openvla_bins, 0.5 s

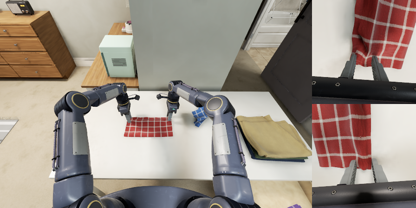R 84 85 930, -13 82 56, -6 -57 82, 32. L -171 96 920, 16 81 57, 6 56 -82, 32. Base. Head 0 49. Camera 1577, 0 -66 -75

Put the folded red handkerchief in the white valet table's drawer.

126 109 126 139 128 128 93 127 109 127 139 127 129 93 128 128 128 128 128
